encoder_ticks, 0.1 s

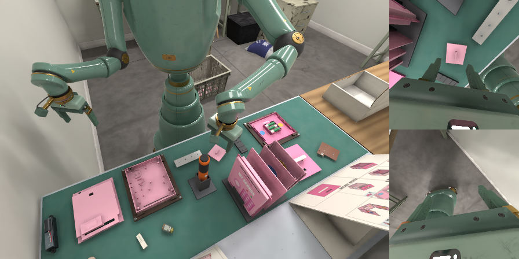R joints 28 -7 17 92 105 149 101, 463 -293 90, 0 0 -100, 0 -100 0, 110. L joints 57 43 -74 88 93 -95 36, 469 264 67, -1 0 -100, -57 -82 0, 60. Torso joints 406. Camera 860 218 637, -61 -9 -79, -15 99 1
2369,1970,2239,3094,3246,3739,3196,110,2696,2543,1210,3047,3103,969,2462,60,406

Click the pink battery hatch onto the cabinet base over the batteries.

2369,1970,2239,3094,3246,3739,3196,110,2687,2515,1207,3009,3082,988,2502,60,406
